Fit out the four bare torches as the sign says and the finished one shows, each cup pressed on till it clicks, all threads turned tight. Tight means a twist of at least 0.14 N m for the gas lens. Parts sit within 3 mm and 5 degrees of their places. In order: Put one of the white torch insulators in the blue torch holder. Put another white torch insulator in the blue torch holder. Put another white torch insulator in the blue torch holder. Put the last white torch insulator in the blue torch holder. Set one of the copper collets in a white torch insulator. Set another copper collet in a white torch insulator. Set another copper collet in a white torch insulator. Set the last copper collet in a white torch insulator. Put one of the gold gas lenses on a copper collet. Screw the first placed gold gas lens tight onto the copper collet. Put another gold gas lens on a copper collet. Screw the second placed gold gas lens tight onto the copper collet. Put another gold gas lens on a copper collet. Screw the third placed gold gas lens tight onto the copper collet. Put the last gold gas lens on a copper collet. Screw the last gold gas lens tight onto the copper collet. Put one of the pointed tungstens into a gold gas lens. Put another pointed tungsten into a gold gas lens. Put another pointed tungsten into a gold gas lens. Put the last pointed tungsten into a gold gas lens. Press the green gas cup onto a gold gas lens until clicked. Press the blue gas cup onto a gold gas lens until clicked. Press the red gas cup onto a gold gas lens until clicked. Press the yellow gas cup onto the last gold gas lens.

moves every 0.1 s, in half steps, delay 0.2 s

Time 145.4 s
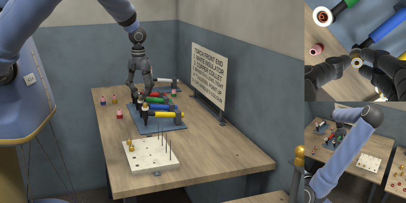C522 R484617569500600500593500464012t500482677i515516678m485516678e447477479

Rt500511496i500496498m500495498
Rt500516493i500492496m500491496
Rt500514495i500493497m500492497
R500498502500522500500t500515494i500492497m500491497
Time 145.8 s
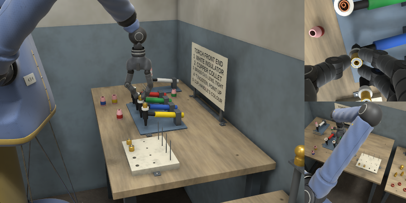C522 R484617568500600500600500497009t500483677i515514678m485515678e446475480

R500496504500560500500t500516493i500491496m500490496e511514489
R500496504500590498500
R500498504500600498500
R500496504500600500500t500515494e519526484
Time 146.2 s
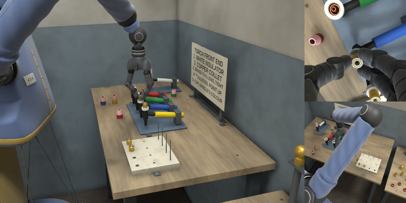C522 R484617569500600500592500461007t500484677i515513677m485515678e447477478

R500496504498598500500
R500498502498598500500
R500496502500598500500e519528484
R500496502500598500500
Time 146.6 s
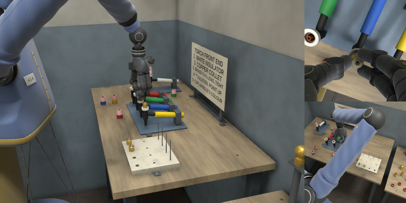C522 R484617569500600500543500410007t500484677i515513677m485515678e451482475

R500498502498598500500
R500498500498598500500e515526487
R498498500500598498500
R498496500498598498500
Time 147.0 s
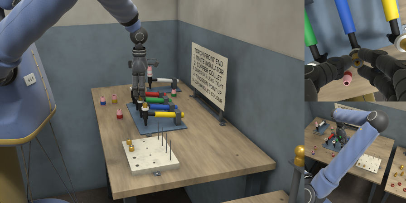C522 R485617569499600500472500404007t500484677i515513677m485515678e455488472

R498496500498598500500e517524489
R498498500500598500500
R496498502500598500500e513524487
R496498500498598500500
